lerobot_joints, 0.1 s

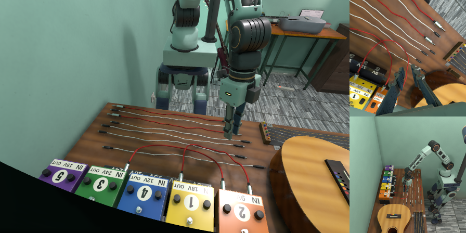R joints -14 34 5 101 1 37 -26, 539 182 151, 12 10 -99, -69 72 -1, 24. Torso joints 397. Base. Camera 908 25 545, -72 -6 -69, -9 100 1
{"j1.pos": -14.4, "j2.pos": 33.9, "j3.pos": 4.9, "j4.pos": 101.1, "j5.pos": 0.6, "j6.pos": 36.8, "j7.pos": -26.2, "grip.pos": 17, "t1.pos": 396.6, "forward.pos": 0.0, "left.pos": 0.0, "turn_left.pos": 0.0}

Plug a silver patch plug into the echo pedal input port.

{"j1.pos": -11.6, "j2.pos": 30.8, "j3.pos": 10.1, "j4.pos": 107.5, "j5.pos": -0.7, "j6.pos": 35.2, "j7.pos": -36.9, "grip.pos": 17, "t1.pos": 396.6, "forward.pos": -0.1, "left.pos": 0.0, "turn_left.pos": 0.0}
